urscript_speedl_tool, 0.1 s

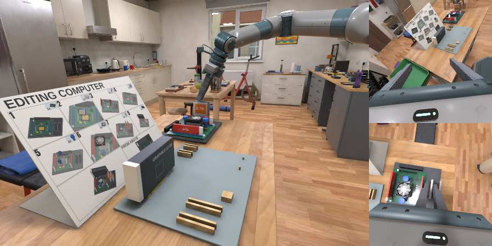R 66 195 934, -39 90 17, 40 0 91, 17. L -2 8 -3, -36 62 70, 93 19 30, 128. Base. Camera 337, -1 32 95, 100 3 0

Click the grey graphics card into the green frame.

speedl(in_tool([0.048, -0.146, -0.120, -0.02, -0.10, -0.32]), a=5) # right
rq_move(221) # right
speedl(in_tool([0.000, 0.000, 0.000, 0.00, 0.00, 0.00]), a=5) # left
rq_move(0) # left
set_base([0.000, 0.000, 0.00])
